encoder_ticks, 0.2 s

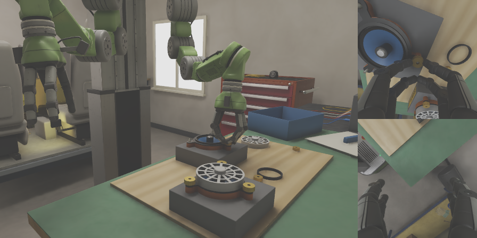R joints 53 -24 94 47 128 148 109, 357 -502 235, 15 2 -99, 78 -61 11, 126, tips 18 -74 147, 18 74 147, -18 74 147, -18 -74 147. L joints -27 -2 51 56 49 -122 -94, 493 -47 98, 5 -16 -99, 96 27 0, 18, tips 19 17 146, 18 -17 146, -18 -6 143, -18 6 142. Torso joints 767. Base. Camera 907 -726 351, -65 72 -23, 74 67 1
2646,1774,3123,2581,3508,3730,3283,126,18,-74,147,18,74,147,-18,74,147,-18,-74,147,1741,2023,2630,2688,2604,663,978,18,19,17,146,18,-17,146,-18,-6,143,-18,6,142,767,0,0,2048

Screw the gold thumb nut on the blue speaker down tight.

2646,1774,3123,2581,3508,3730,3283,126,18,-74,147,18,74,147,-18,74,147,-18,-74,147,1750,2062,2600,2675,2678,589,687,4,18,6,142,18,-1,140,-18,-1,141,-18,1,140,767,0,0,2048
